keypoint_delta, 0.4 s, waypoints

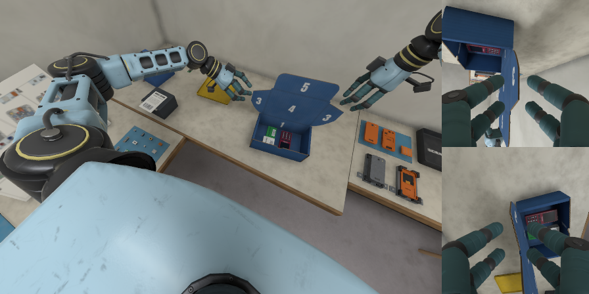R 425 359 353, -15 99 8, -55 -2 -83, 27, tips 19 -22 131, 19 22 131, -19 22 131, -19 -21 131. L 96 418 457, 81 58 -9, 9 2 100, 26, tips 19 21 131, 19 -21 131, -19 -21 131, -19 21 131. Base. Head 29 63. Camera 601, 0 89 45, 100 0 0

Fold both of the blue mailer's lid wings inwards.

R493532503495500495504501508t500503500i500497500m500497500r500503500 L524518498500500495501500504t500499500i500502500m500501500r500498500 B500500500
